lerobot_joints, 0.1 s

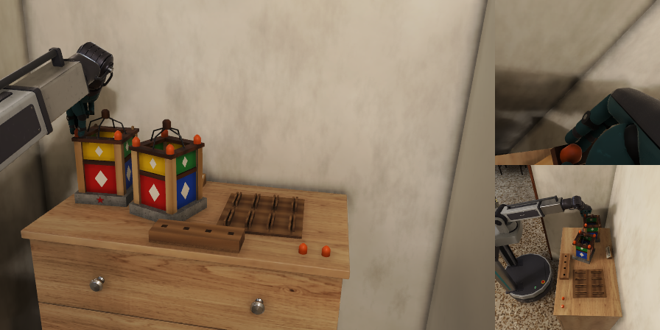R joints 18 105 137 30 -82 -52, 698 -104 1158, 1 1 -100, 81 59 2, 19, tips 15 30 122, 24 64 123, 6 65 123, -8 30 66, -17 30 58. Torso joints 693. Base. Camera -540 -489 1492, 94 -6 -33, -5 -100 3
{"j1.pos": 18.1, "j2.pos": 105.3, "j3.pos": 136.8, "j4.pos": 30.4, "j5.pos": -82.2, "j6.pos": -51.9, "grip.pos": 21, "thumb_x.pos": 14.5, "thumb_y.pos": 30.4, "thumb_z.pos": 121.7, "index_x.pos": 24.0, "index_y.pos": 64.2, "index_z.pos": 123.1, "middle_x.pos": 6.4, "middle_y.pos": 64.8, "middle_z.pos": 123.0, "ring_x.pos": -7.6, "ring_y.pos": 29.6, "ring_z.pos": 66.1, "little_x.pos": -17.1, "little_y.pos": 30.3, "little_z.pos": 58.0, "t1.pos": 693.2, "forward.pos": 0.0, "left.pos": 0.0, "turn_left.pos": 0.0}

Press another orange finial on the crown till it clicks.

{"j1.pos": 18.1, "j2.pos": 105.3, "j3.pos": 136.8, "j4.pos": 30.4, "j5.pos": -82.2, "j6.pos": -51.9, "grip.pos": 25, "thumb_x.pos": 14.6, "thumb_y.pos": 28.4, "thumb_z.pos": 121.7, "index_x.pos": 24.0, "index_y.pos": 67.3, "index_z.pos": 123.0, "middle_x.pos": 6.4, "middle_y.pos": 66.3, "middle_z.pos": 123.0, "ring_x.pos": -8.6, "ring_y.pos": 29.6, "ring_z.pos": 69.0, "little_x.pos": -17.1, "little_y.pos": 31.4, "little_z.pos": 63.0, "t1.pos": 693.1, "forward.pos": 0.0, "left.pos": 0.0, "turn_left.pos": 0.0}
